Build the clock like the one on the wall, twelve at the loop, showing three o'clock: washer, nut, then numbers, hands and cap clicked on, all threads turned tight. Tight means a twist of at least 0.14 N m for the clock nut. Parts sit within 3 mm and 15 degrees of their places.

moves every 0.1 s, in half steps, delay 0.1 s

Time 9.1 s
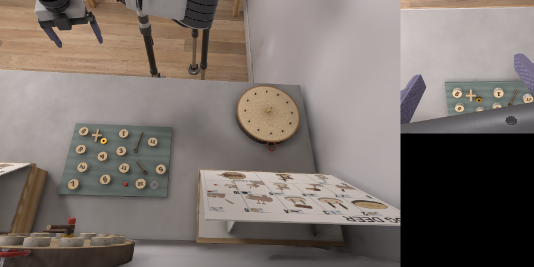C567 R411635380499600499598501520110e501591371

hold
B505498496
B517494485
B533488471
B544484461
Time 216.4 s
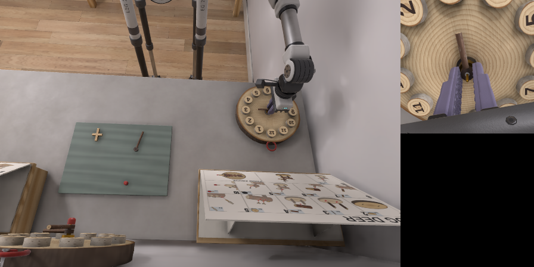C567 R575683351500600500498500600015e561613441

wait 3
R502498500500500500510
R502498500500500500508
hold
R500498500
hold
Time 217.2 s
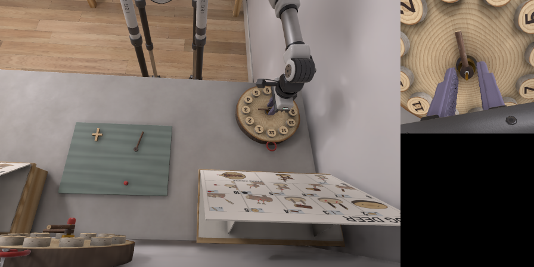C567 R576683351500600500498500600023e561613441

hold
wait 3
R500486500
R496470498500504500500
R478452493500520500500
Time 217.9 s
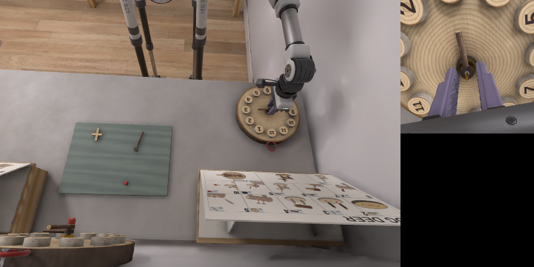C567 R575681351500600500498500600023e561612441

R453448486500536500500
R417460474500546500500
R390482466500548500500
R374496461500550500500
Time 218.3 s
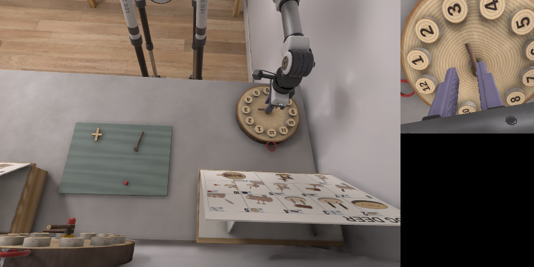C567 R564673348500600500523500597023e561608438

R372500459500550500500e503506448
R372500459500550500500
R372500459500548502500
R372500459500548502500
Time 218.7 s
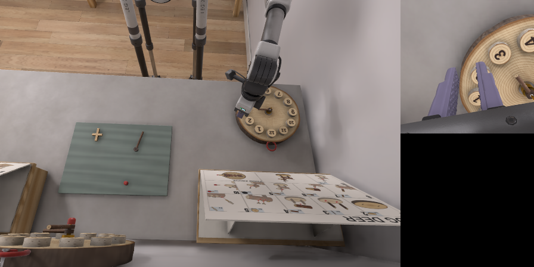C567 R538672340501600500554500584023e561608426

R374500459500548502500
R374500459500550500500
R374500459500550500500
R372500459500550500500
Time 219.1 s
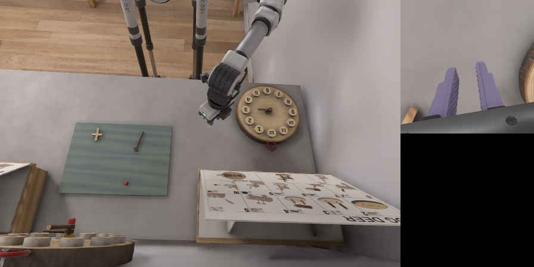C567 R512672331501600500579500561023e558608407

R372500459500548502500
R372500459500548502500
R374500457500548502500
R374502457500548500500
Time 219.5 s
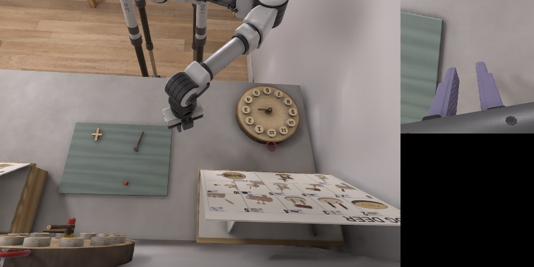C567 R487672323500600500595500531023e549608386

R374506459498548500500
R374516459498550502500
R380528462500550502500
R405544469500546502500
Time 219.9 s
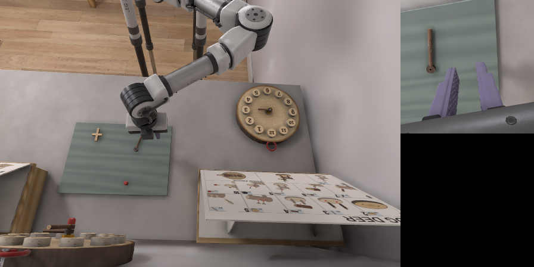C567 R461674315500600500600500497023e533610366

R437552479500538500500
R470544490498524500500
R490528495
R500514500
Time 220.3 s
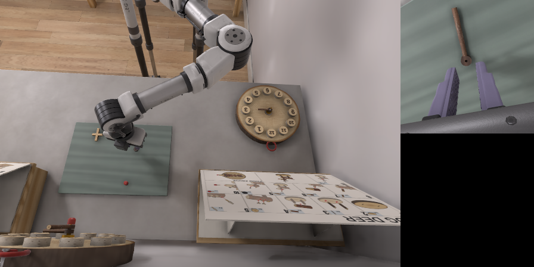C567 R450683312501600500597499475023e526615360

hold
hold
hold
R500514500
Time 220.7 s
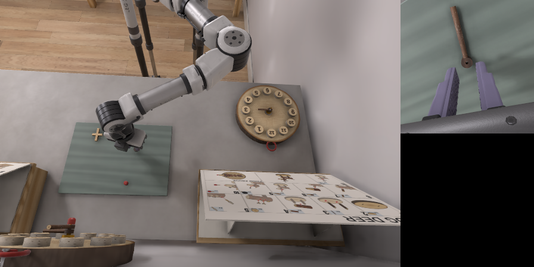C567 R450685312500600500597499475023e526615360

R500530500
R500540500
R500536500e500524500
R500522500e502520502
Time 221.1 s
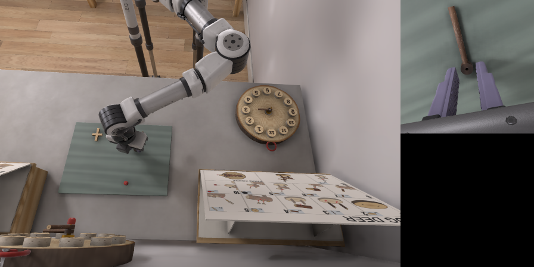C567 R450691312500600500597499475023e526619360

hold
R500498500
R500502502500500500484
hold
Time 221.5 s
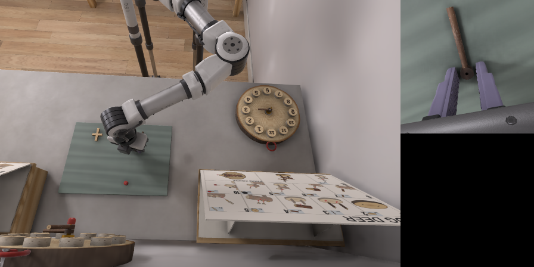C567 R450692312500600500597500475023e526620360

R500500500
hold
hold
hold
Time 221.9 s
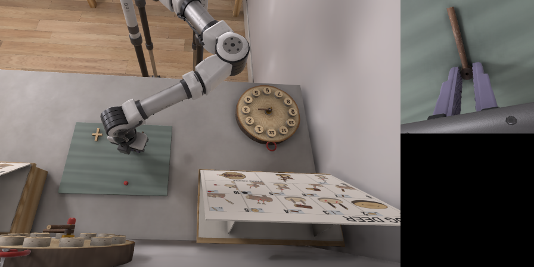C567 R450692312500600500597500475015e526620360

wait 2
R500486500
R502468500500494500500
R512440503500466500500
R530424510502434500500
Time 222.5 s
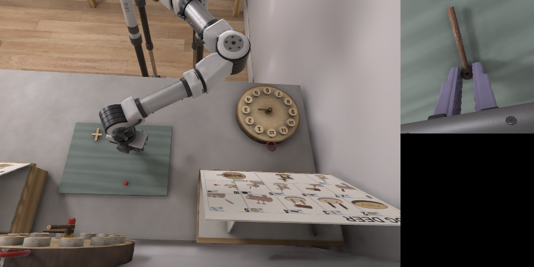C567 R450686312500600500599500483015e527617360

R563424521500414500500
R597440531500408500500
R618464538502408500500
R626482541502408500500
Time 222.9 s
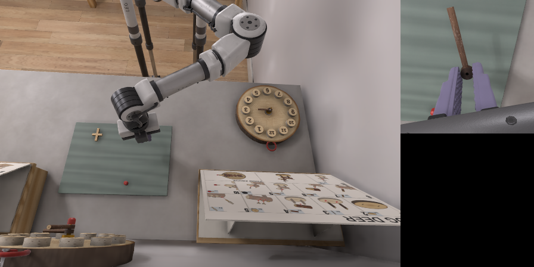C567 R467674317499600499591501542015e540610373

R628496543502408498500
R628498541500408498500
R626500541502408498500e555500605
R626500541502408500500e547502607
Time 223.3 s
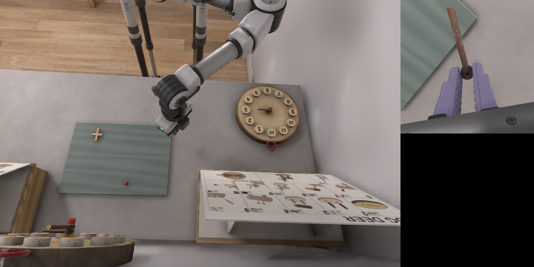C567 R493673325500600500548500588015e553608394

R626502541502408500500
R628500541500408498500
R628500541500408498500
R628500541500408498500
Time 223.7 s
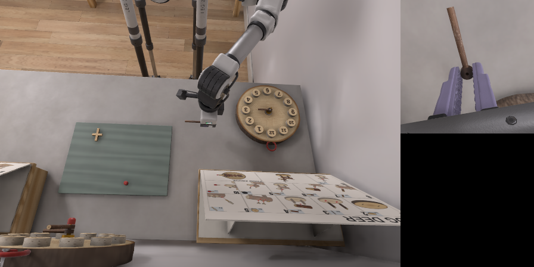C567 R519673334500600500486500599015e560607415

R628500541500410500500
R626500541500410500500
R626500539502408498500
R628500539502408498500
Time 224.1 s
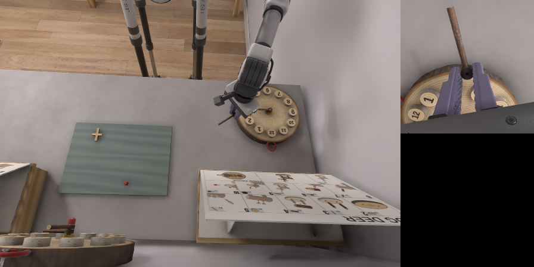C567 R544673342500600500430500571015e561606431

R628500541502408498500e499504554
R624502541500410500500e498504546
R604504533500420500500e499506528
R579506524500434498500
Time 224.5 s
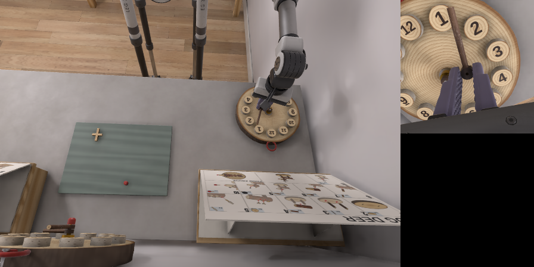C567 R566673349499600500403499524015e561606439

R547506512500462498500
R524506507500484498500
R508504502
hold
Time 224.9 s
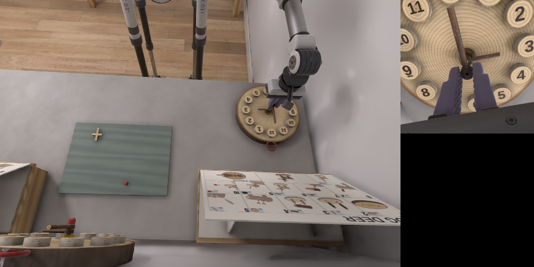C567 R575675352500600500400500499015e561607441

R500500500500502500500
hold
hold
R500510500
R500520500
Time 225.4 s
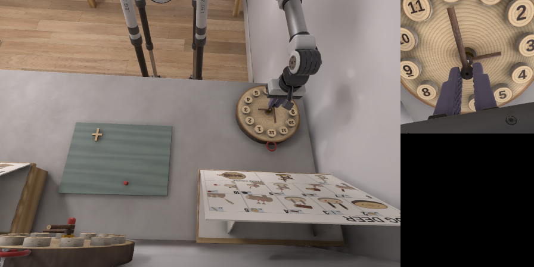C567 R575675352500600500400500500015e561607441

R500522500
R500516500
R500510500
hold
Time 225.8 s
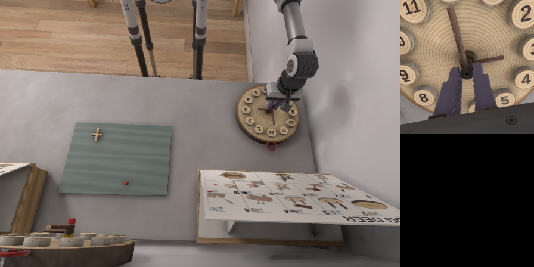C567 R575679352500600500400500500015e561609441

hold
hold
R500508500
R500516500500500500510
R500514500500500500508
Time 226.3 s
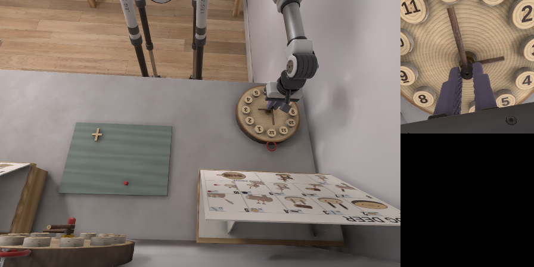C567 R575680352500600500400500500015e561610441

hold
hold
hold
R500492500
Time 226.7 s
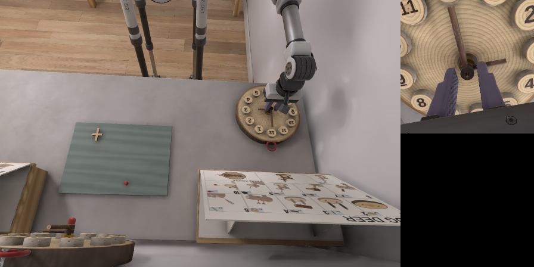C567 R575681352500600500400500500023e561610441

R500484500
R500484500
hold
hold
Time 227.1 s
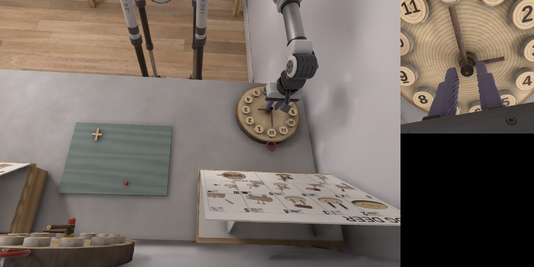C567 R575679352500600500400500500023e561609441

R502500500500500500486
hold
hold
hold
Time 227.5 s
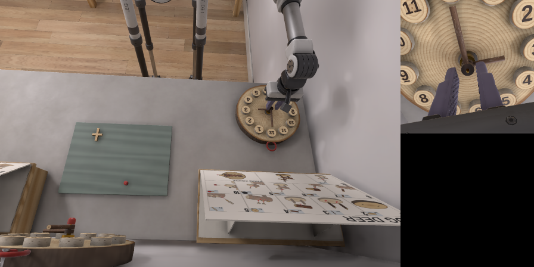C567 R575679352500600500400500500023e561609441

hold
hold
R500502500
R500508500
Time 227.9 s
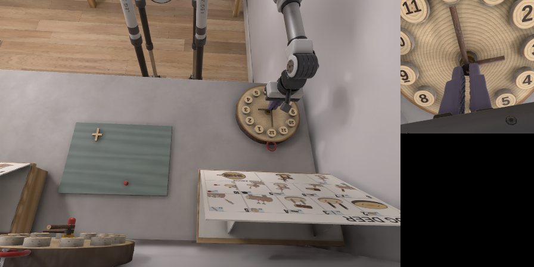C567 R575679352500600500400500500007e561609441

R500516500
R500524498
R500530500
R500530500
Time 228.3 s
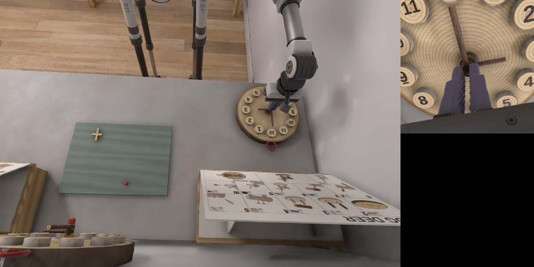C567 R575680352501600499400501500007e561609441

hold
hold
R500512500
R500498500
R498494500
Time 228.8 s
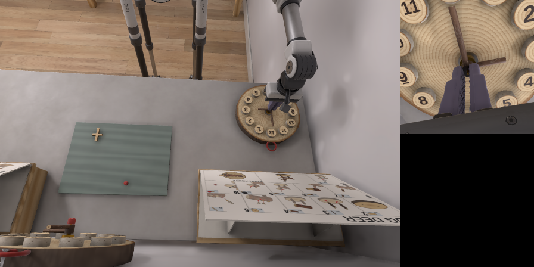C567 R576680352500600500400500500007e561609441

hold
hold
hold
hold
R498486498500500500513
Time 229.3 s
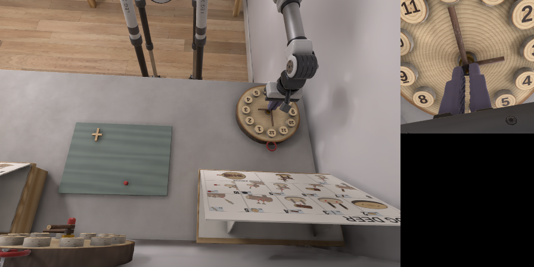C567 R575679351500600500400500500007e561609441

R492472494
R463466478
R428472462
R395484444
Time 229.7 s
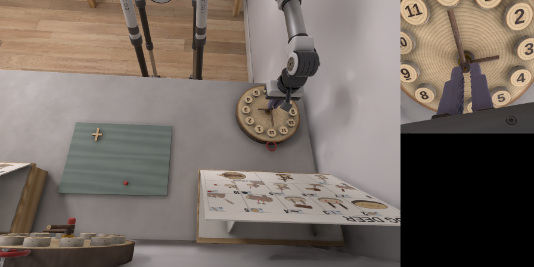C567 R571674349500600500400500500020e561605438

R381492436
R373498431
R371500431
R371502431e491504407
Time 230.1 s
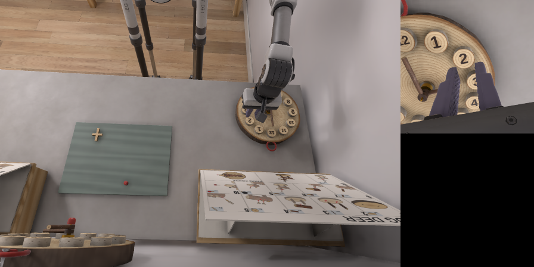C567 R550672338500600500400500500020e561604428

R372500429
R372500429
R371500431500500500500
R373502431
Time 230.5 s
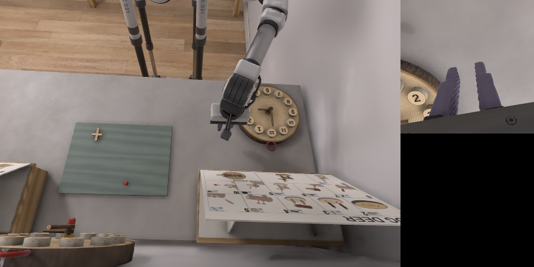C567 R521672322500600500400500500020e556604403

R373500431
R374500429
R372500429
R372500429
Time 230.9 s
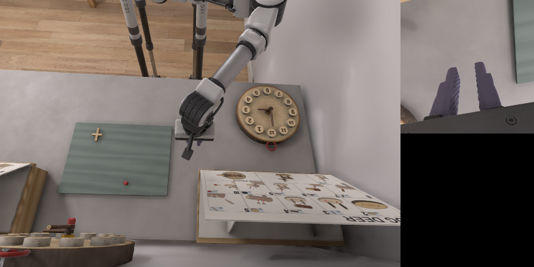C567 R495672308500600500400500500020e545604381

R371500431
R373500431500502500500
R374504429
R374514429
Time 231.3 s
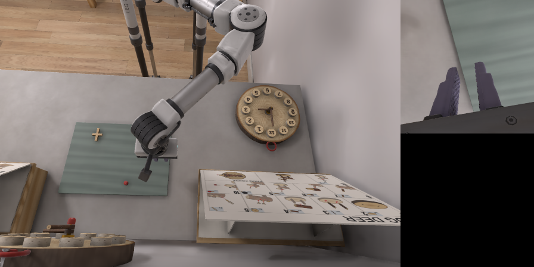C567 R470672295500600501400500501020e526605361

R379526434
R405544447
R436554465
R471548480
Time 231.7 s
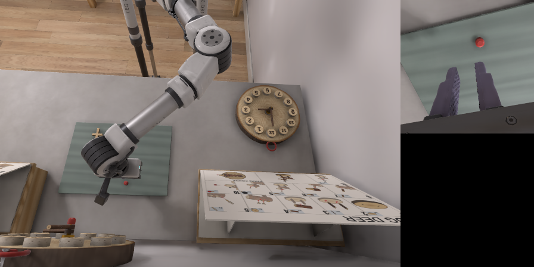C567 R447679283500600501400500501020e507611349

R490530491
R502514498
hold
hold
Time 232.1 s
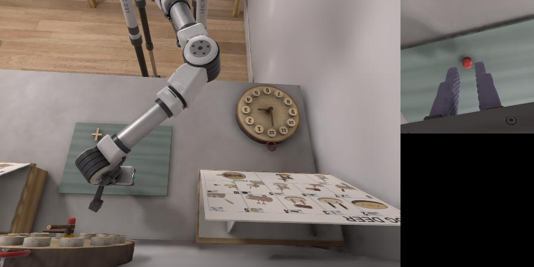C567 R445684281500600500400500501020e506613348

hold
R500514500
R500528500
R500538500
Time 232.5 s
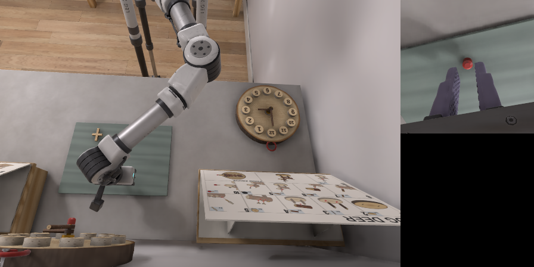C567 R445687282500600500400500501020e506614348

R500534500
R500522500
hold
hold
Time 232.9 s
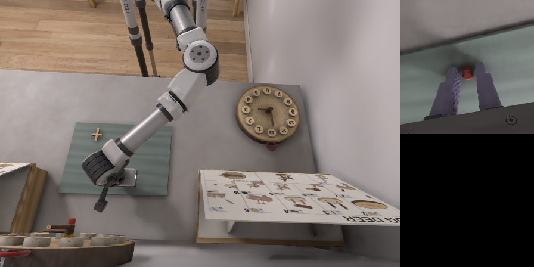C567 R445692281500600500400500501020e505617348

R500500500500500500479
hold
hold
hold
hold
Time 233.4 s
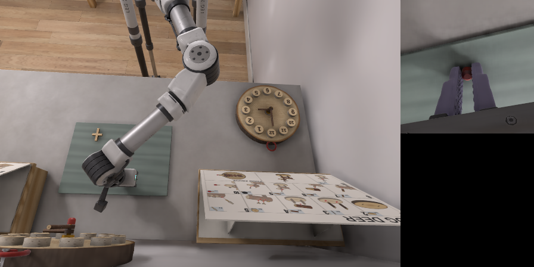C567 R445692281500600500400500501013e505617348

hold
R500486500
R502468502e506488502
R512440507e520478509
R527422515e535464518
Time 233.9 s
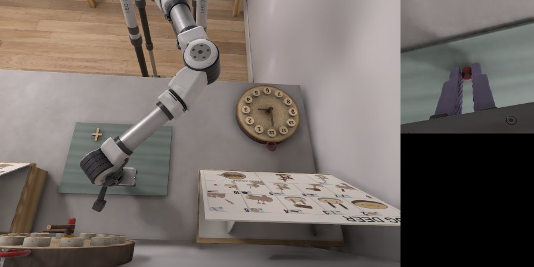C567 R446686282500600500400500501013e507614348

R560422531
R592438549
R613464560
R619482564
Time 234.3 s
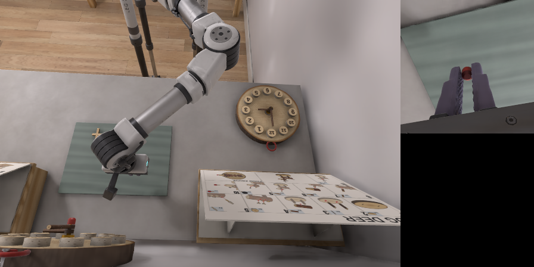C567 R462673290500600499400500501013e523607358

R621496566
R621500566
R621502566
R621500566
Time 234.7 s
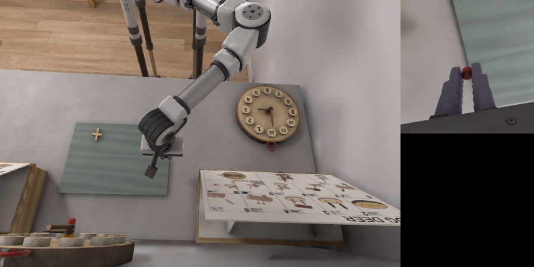C567 R486673303500600500400500501013e541605375

R621500566
R621500564
R621502564
R621500564
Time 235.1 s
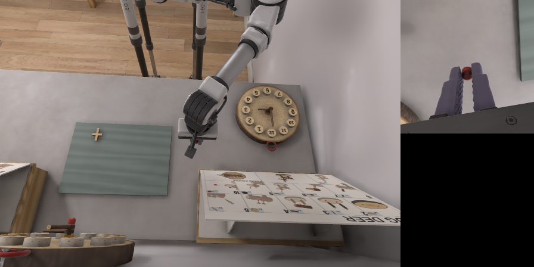C567 R510673316500600500400500501013e553603396

R619500566
R619500564
R619502564500500500500e523508599
R621500564e517512595
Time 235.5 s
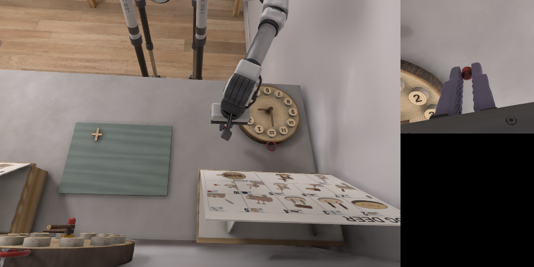C567 R534673329500600500400500501013e559604416

R621500564e511510591
R621500564e506504580
R619502564e502504574
R615502562e499502562
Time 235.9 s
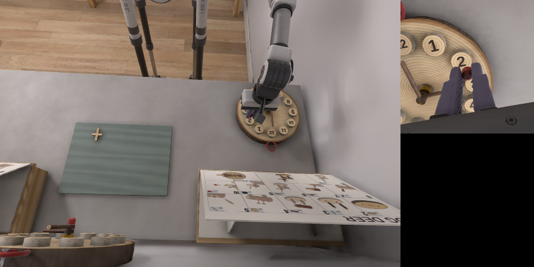C567 R558673342500600500400500501013e561605433

R597504551
R576504538500500500500
R545506522
R523508513
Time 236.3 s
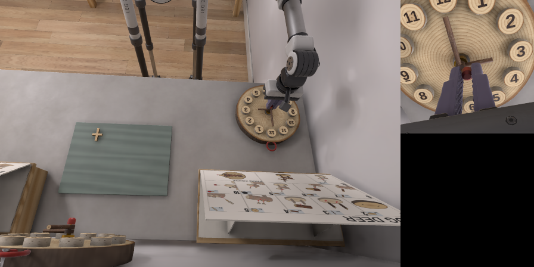C567 R574674351500600500400500501013e561606440

R508504504
hold
R500500500
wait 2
R498510500
